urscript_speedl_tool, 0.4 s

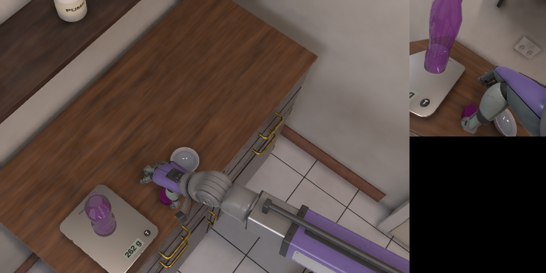R -33 1253 448, -19 98 -3, -76 -13 64, 90, tips 15 -5 122, 21 99 120, 4 100 123, -13 101 120, -28 102 98. Camera 1335, 6 90 44, 100 -7 0

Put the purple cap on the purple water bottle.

speedl(in_tool([-0.042, -0.013, 0.006, 0.23, -0.22, -0.25]), a=5)
rq_move(9)
set_thumb([0.000, 0.000, 0.000])
set_index([0.000, 0.000, 0.000])
set_middle([0.000, 0.000, 0.000])
set_ring([0.000, 0.000, 0.000])
set_little([0.000, -0.005, 0.004])
